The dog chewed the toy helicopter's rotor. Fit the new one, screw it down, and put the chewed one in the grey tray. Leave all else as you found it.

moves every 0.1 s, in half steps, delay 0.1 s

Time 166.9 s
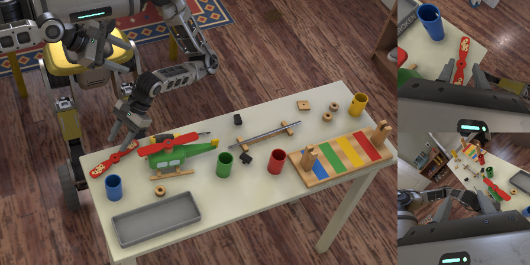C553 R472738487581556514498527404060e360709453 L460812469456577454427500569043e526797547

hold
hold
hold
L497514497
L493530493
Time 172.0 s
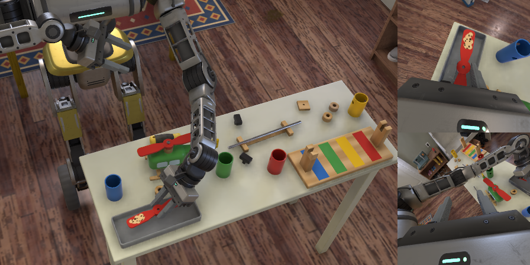C553 R472738487581556514498527404060e360709453 L494812415445577467449500586031e521773505

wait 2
L493510498
L487522495
L486534494
L487540495
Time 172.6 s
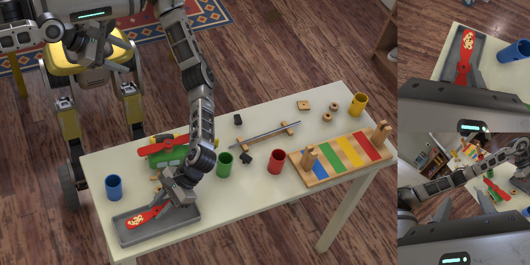C553 R472738488581556514498527404060e360709453 L492815415445577468449500586031e520773505

L492538497
L499530499
L500522500
L500516500
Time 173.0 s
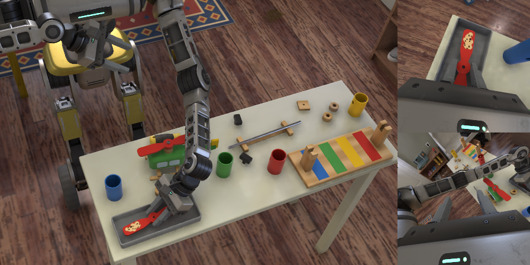C553 R472738487581556514498527404060e360709453 L491823414445577468449500586031e517774503

L500508500
hold
hold
L500502500500500500512
